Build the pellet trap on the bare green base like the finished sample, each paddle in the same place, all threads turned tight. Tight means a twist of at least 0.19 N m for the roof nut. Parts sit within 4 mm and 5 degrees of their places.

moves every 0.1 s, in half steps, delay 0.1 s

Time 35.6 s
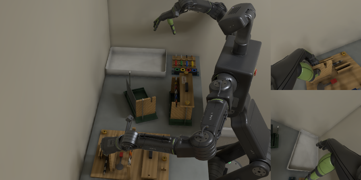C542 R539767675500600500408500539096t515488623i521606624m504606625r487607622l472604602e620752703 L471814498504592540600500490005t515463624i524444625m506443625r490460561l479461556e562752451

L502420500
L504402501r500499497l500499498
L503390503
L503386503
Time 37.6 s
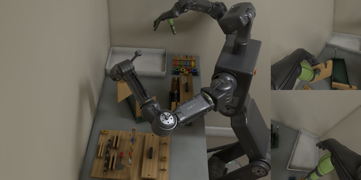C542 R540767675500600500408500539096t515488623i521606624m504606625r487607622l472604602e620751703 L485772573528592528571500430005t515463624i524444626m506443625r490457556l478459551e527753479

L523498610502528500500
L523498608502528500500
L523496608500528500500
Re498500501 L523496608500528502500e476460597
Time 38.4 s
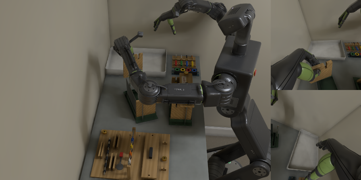C542 R540767675500600500408500539096t515488623i521606624m504606625r487607622l472604602e620752703 L494774620538592514536499407005t515463624i524444626m506443625r490457556l478459551e513749521

L506596536500508500500
L503604511
L502600499502500500500e502548499
L501590494
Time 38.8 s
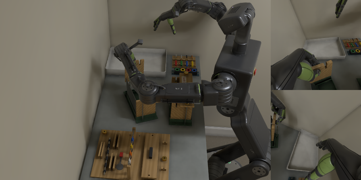C542 R540767676500600500408500539096t515488623i521606624m504606625r487607622l472604602e620752703 L495794628538592512530499405005t515463624i524444626m506443625r490457556l478459551e514758531

L501568496t503481493i497510496m500508497
L500542498
L500518498
hold
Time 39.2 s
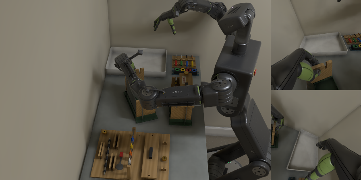C542 R540767675500600500408500539096t515488623i521606624m504606625r487607622l472604602e620752703 L495807628538592512530500405005t515463624i523444626m507443625r490457556l478459551e514766530

L501498496
hold
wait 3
L501496494
L499496494
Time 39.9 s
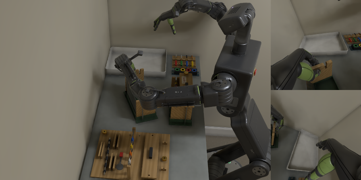C542 R540767675500600500408500539096t515488623i521606624m504606625r487607622l472604602e620752703 L495808628538592512531500405005t515463624i523444626m507443625r490457556l478459551e514766530

hold
hold
hold
L502508499504500501500
L504518499508498502500
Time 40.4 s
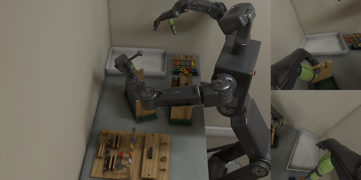C542 R540767675500600500408500539096t515488623i521606624m504606625r487607622l472604602e620752703 L495808627538592512531500405005t515463624i523444626m507443625r490457556l478459551e514766530

L503520497
L503514497
L502516499
L502522499
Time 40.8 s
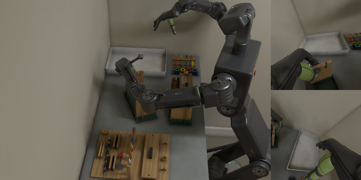C542 R540767675500600500408500539096t515488623i521606624m504606625r487607622l472604602e620752703 L495812627537591516531503405005t515463624i522444626m507443625r490457556l478459551e515769528

L500522498
L500514498502500500500
L503506497
hold
